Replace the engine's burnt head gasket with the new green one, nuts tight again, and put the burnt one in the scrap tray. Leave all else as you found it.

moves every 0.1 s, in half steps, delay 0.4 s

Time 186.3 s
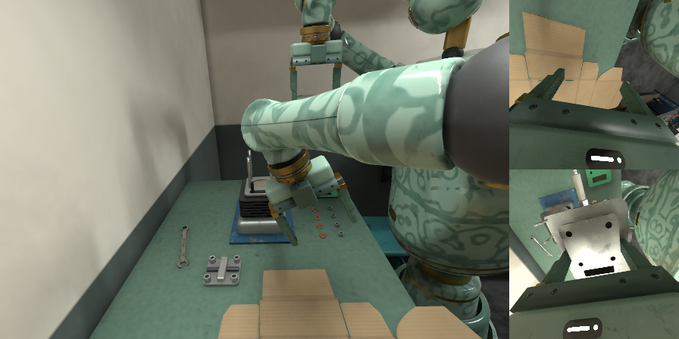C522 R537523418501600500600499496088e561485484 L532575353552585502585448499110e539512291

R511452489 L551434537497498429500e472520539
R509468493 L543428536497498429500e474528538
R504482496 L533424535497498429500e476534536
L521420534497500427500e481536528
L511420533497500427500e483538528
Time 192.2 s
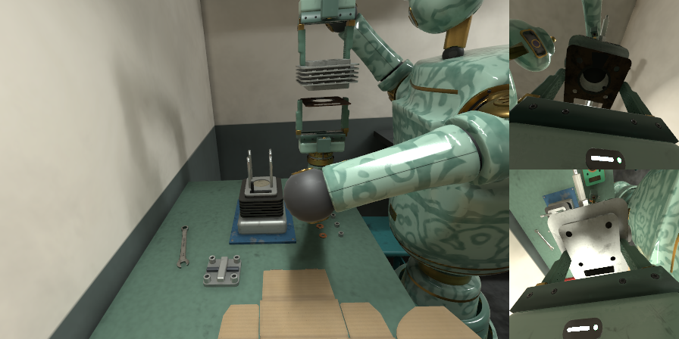C522 R540506414500600500600500496088e567474477 L541527416501400500400499505099e522557351

hold
L499498488
L495498471
L489500451e493494453
L483500434e493490433
L478498423e498492423
L478498419e504492418
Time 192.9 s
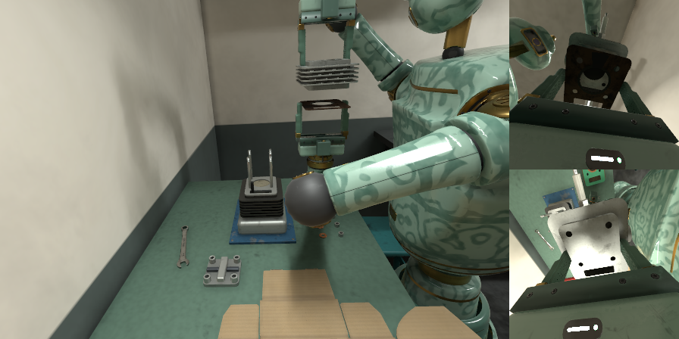C522 R540506414500600500600500496088e567474477 L541528414500400500400500505099e522558350

L484498424501498506500e506488420
L489498431500498518500
L499500448496500538500
L512506465492500556500
L516516478489500567500e501464470
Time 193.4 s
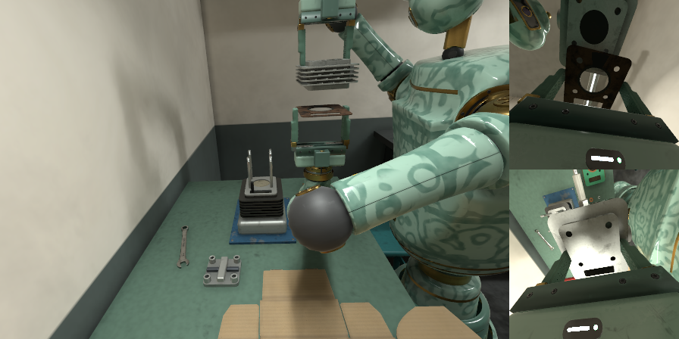C522 R540506414500600500600500496088e567474477 L535528395501400501400499504099e522555331

L514528483487500573500e500464476
L510540485483498573500e500466480
L502552484479496572500e502468480
L492562483475496572500e502472482
L482570480473494572500e504472482
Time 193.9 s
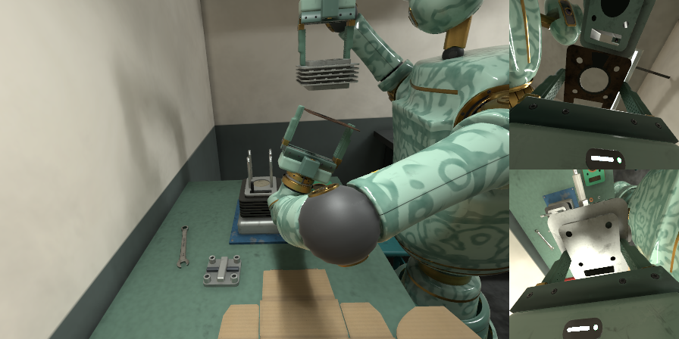C522 R540506414500600500600500496088e567474477 L537531384546412509411454506099e523548316

L470574475471492569500e504468482
L459576468467490567500e504464482
L450578459465488565500e506462481
L441576450463486565500e510460477
L434570441462484562500e513460475
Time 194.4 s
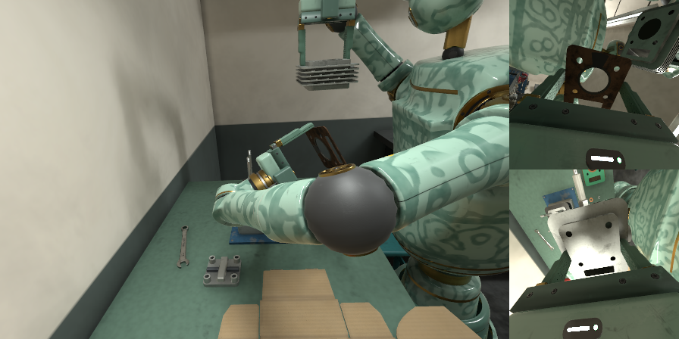C522 R540506414500600500600500496088e567474477 L532550378591471529464410523099e524538310

L427564430460482560500e517464470
L422556418460480558500e524462464
L419546407458476556500
L420534393458474554500
L423524382459472552500
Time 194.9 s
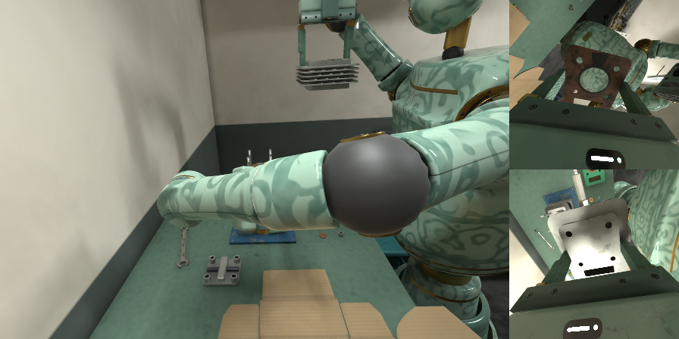C522 R540506414500600500600500496088e567474477 L515570362583539541511418556099e527527303

L429510370457470550500
L436500359457470548500
L445488348457468546500
L453480345457466544500
L458486359464470539500
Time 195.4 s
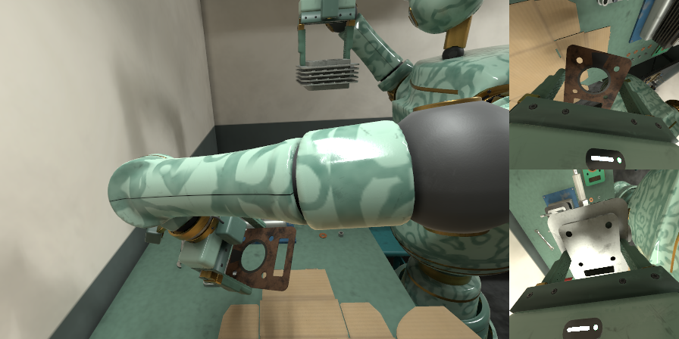C522 R540506414500600500600500496088e567474477 L495579335546583533525453585099e535521293

L456500383475476532500
L444522420485486527500
L433540451494494523500
L429550467498498522500
L428552473500500520500
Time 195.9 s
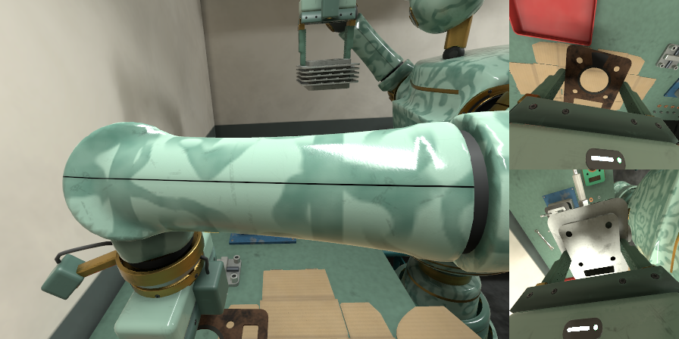C522 R540506414500600500600500496088e567474477 L481576294503600505507494600099e549518280

L430552477502502520500
L434548479502502518500
L451536485501500514500
L471524493499500510500
L486512501
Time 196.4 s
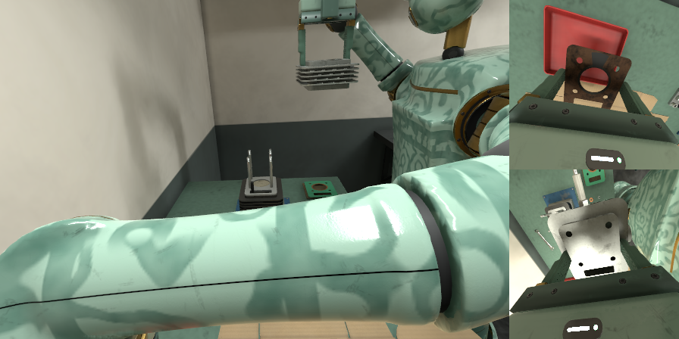C522 R540506414500600500600500496088e567474477 L460589280481598500502500600099e542526285

hold
hold
L502498502
hold
hold
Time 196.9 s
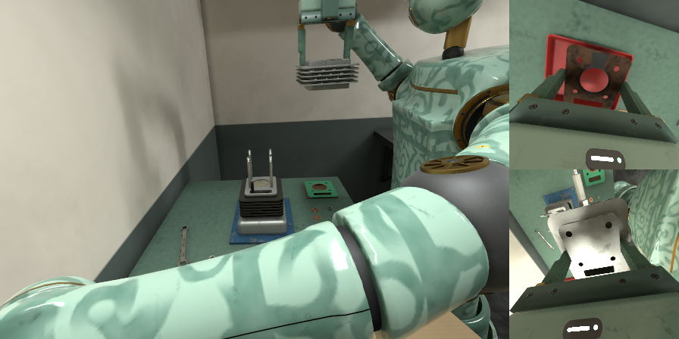C522 R540506414500600500600500496088e567474477 L452595277474597500502501600099e537530290

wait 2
R499500508 L502502500501500506500
R492508519 L502506498501500510500
R484522537 L502514496501500512500
R477536552 L502526498501500510500e514506485
R470544559 L502536500501500506500
R468544561 L502540500500500504506
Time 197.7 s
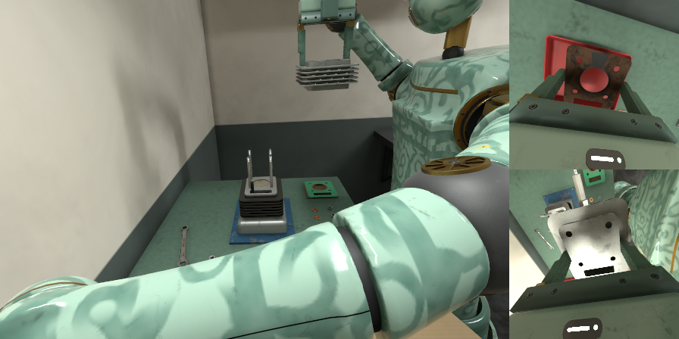C522 R539507415500600500600500496088e567476479 L452596277472596500503500600099e539531288

R470544561 L502540498
R470544561 L502536498
R470544561 L500530500
R470544561 L500524502
R470542561 L500520500
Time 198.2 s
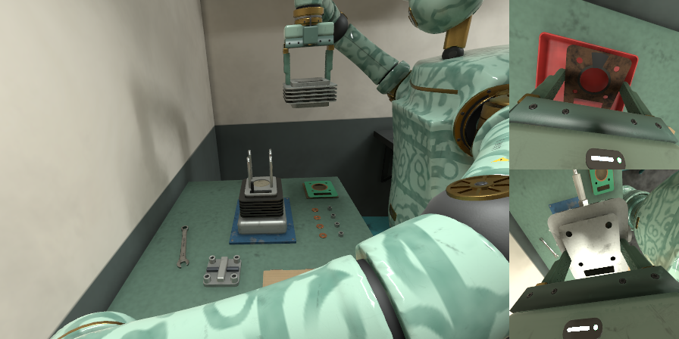C522 R531520430500600500600500496088e565484493 L452605277466594501503500600099e540535287

R470544559 L498520500
R470546557 L498516500
R470548555498500500500 L498510500
R475554548 L500504498
R480562540 L500504498
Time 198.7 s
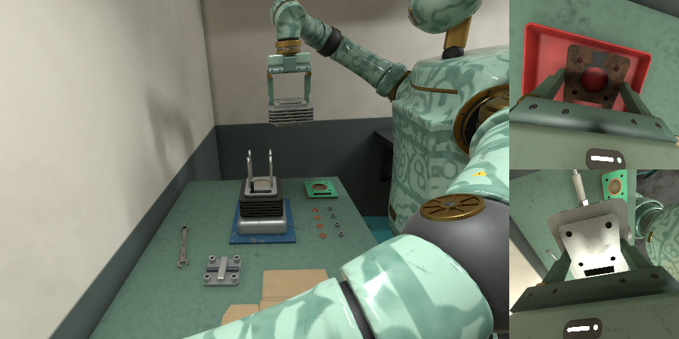C522 R521535448500600500600500496088e566494504 L452613277466594500503501600100e538539289

R483566532
R483570530
R485572531
R485570531500502500500
R483570528
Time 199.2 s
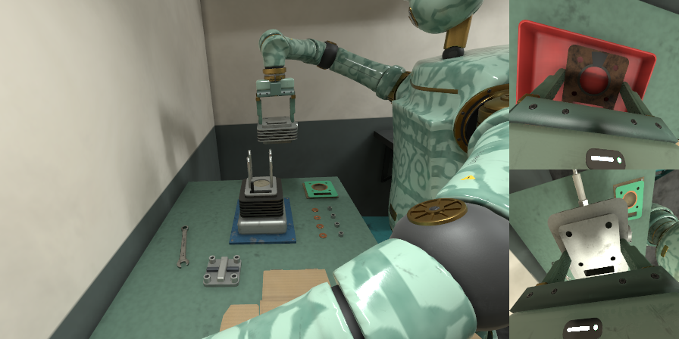C522 R514553461500600500600500496088e566505512 L451614277466594500503500600099e538540290

R483570528
R485570531
R485570531
R485568527
R486562523
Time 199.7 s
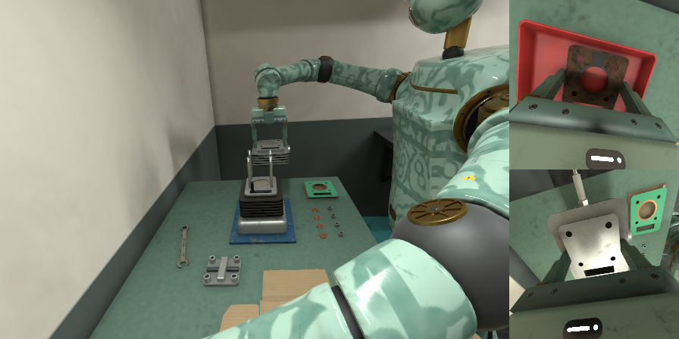C522 R509576470501600500600499495088e565517516 L451614277466594500503500600099e538540290

R491548513
R495534506
R500524500
R500518498
R500512498
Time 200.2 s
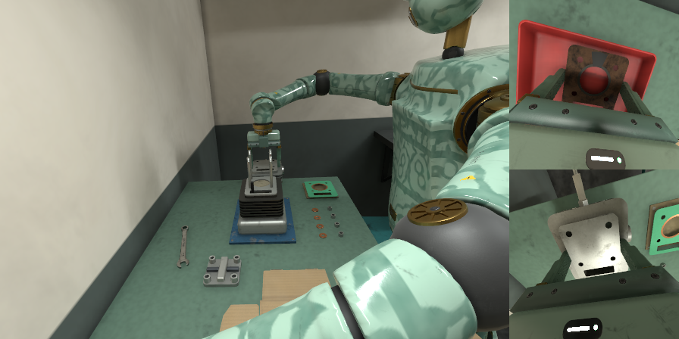C522 R505595478501600500600499495088e564526516 L451614277466594500503500600099e538540290

R500504498
hold
hold
hold
R502510498500500498516 L500504500500500500511
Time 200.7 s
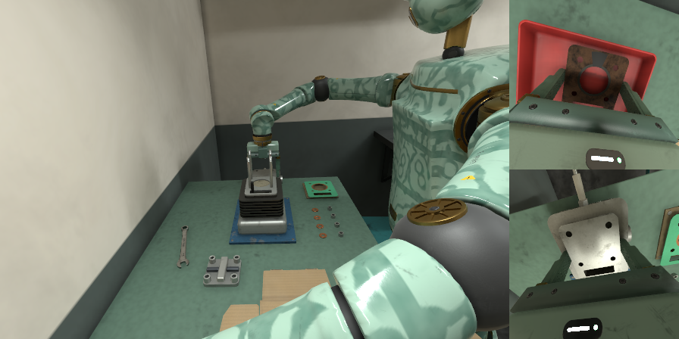C522 R504604479500600500600500495088e564531516 L451614277466594500503500600099e537540290

hold
hold
hold
hold
hold
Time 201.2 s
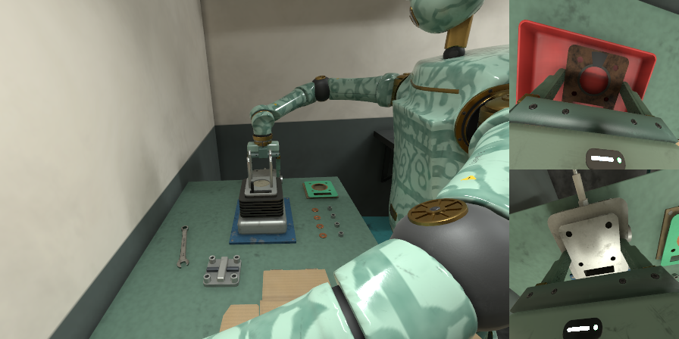C522 R504604479499600500600501496101e563531516 L451614277465594500503500600104e537540290

R502510500
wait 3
R504508500 L500500500
R504502500 L500494500
R504490500 L500480500
R504474500 L500464500
R508464499 L502454498
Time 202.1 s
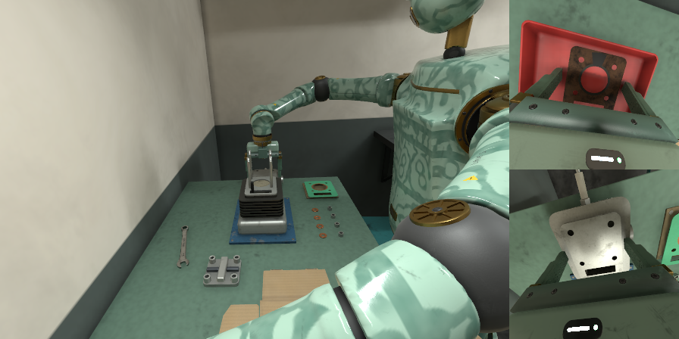C522 R504604479500600500600500495104e563531516 L451614276465594500503500600110e538540290

R515466495 L502452500
R533474491500500500503 L506454505500502498500
R558486488 L511456511500508498500
R578496484 L527458529500518496500
R590502481 L547462549499532494500
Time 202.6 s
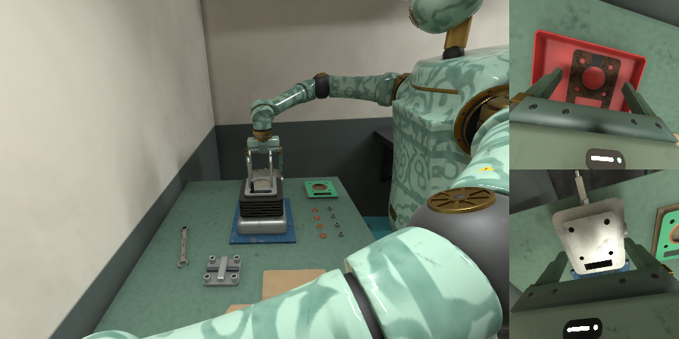C522 R505598478500600500600500495104e565527517 L451605276465594500503500600110e539535287

R597506480 L562466563497542490500
R599506478 L571470571497548488500
R597512478 L575470576497552490500
R593522479 L577470576497552490500
R582530482500500498503 L577470574495552489500
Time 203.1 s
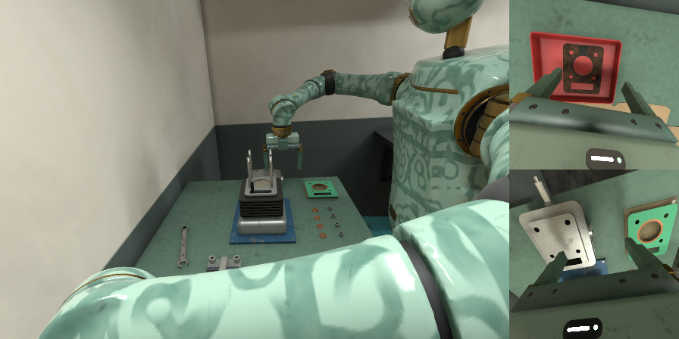C522 R523596474500600500600500495107e573526524 L459595285470595506521501598110e545529282

R568538485 L577470574493552489500e515484489
R549534489 L575470576493552489500
R527524495 L575470574491552489500
R512512497 L575470572491552491500
R504504498 L575470572491552493500
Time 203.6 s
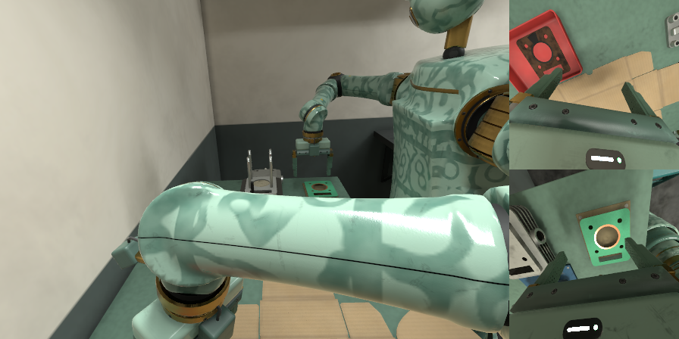C522 R549603469500600500600500495107e583531530 L481586307485598512568501574110e556525275

L575470572491552493500
L575468574490552495500
L569472569490550497500e480468520
L562478561490546497500
L548488545492534497500
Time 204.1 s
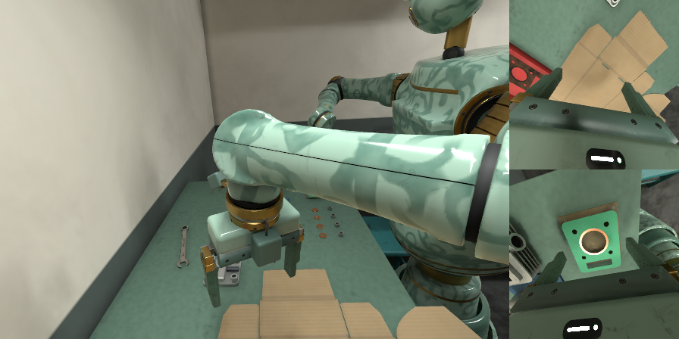C522 R553607468500600500600500495110e584533531 L501578328496600507594501533110e556521275

L527498529496520498500
L513502513500510498500
hold
L502500500
hold
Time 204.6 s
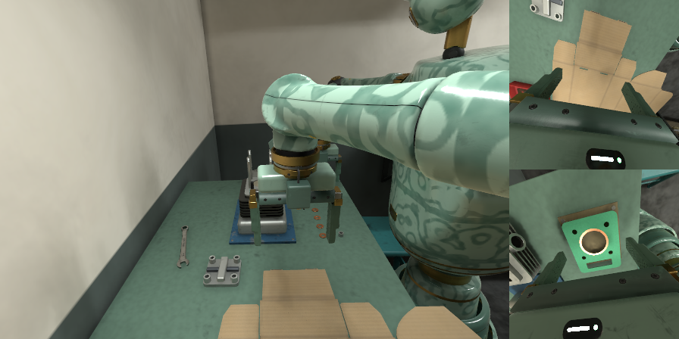C522 R553607468500600500600500495110e584533531 L514573342499600500600501498110e551514280

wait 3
R500500500
hold
hold
R502508502
R502518502
R502526502
R502532502
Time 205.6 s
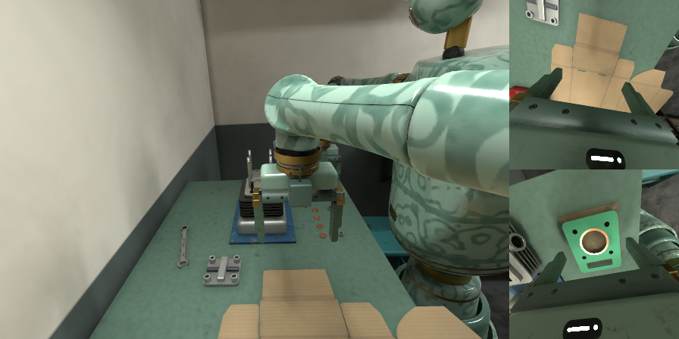C522 R553607468500600500600500495110e584533531 L515573343500600500600500496110e551515280

R502526502
R502514500
R500506500
hold
hold
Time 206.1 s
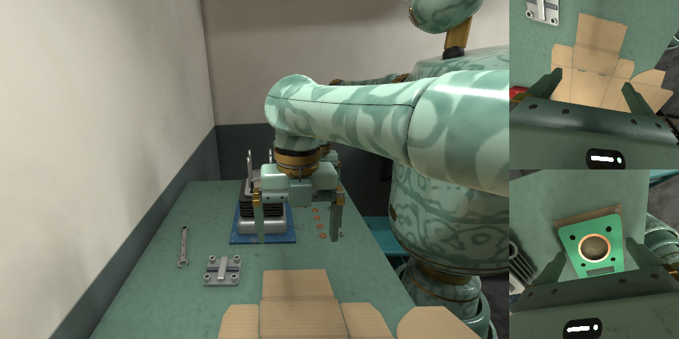C522 R553614469501600500600499495110e584537530 L515573343500600500600500496110e551515280

hold
R500498500500500500460
R500498500500500500460
R502500500500500500460
R502500500500500500490
R502498500500500500490
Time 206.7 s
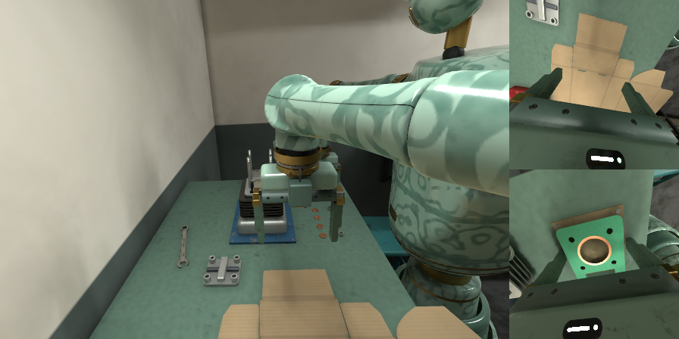C522 R553615469500600500600500496110e584537530 L515573343500600500600500496110e551515280

R500498500500500500490
R500496500
R500490500
R500478500
R500464500
R496454496
R489444489
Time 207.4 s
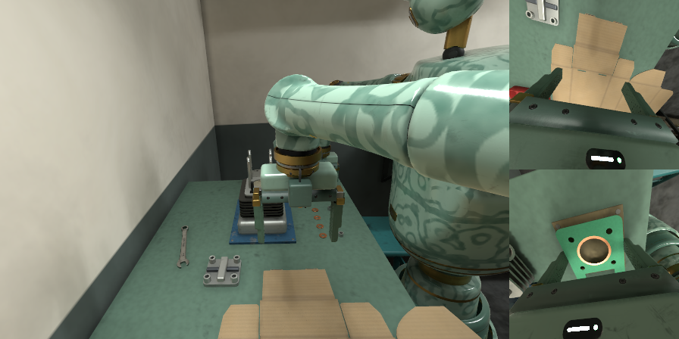C522 R553614469501600500600500495099e584537530 L515573343500600500600500496110e551515280

R478434482
R465424472
R457416466
R456414461
R454412461
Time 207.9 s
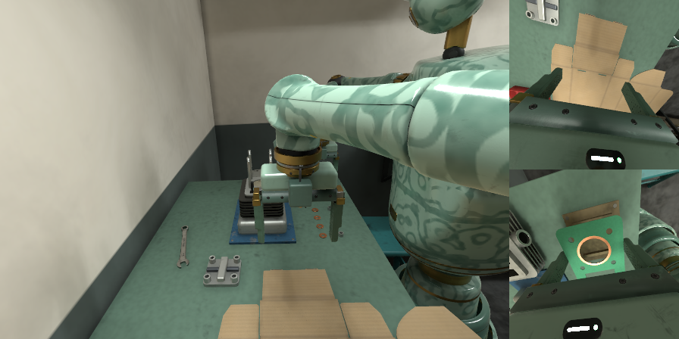C522 R550600466500600500600500495099e582530530 L515573343500600500600500496110e551515280

R451412463
R451414463
R452416461
R448424457
R441440452
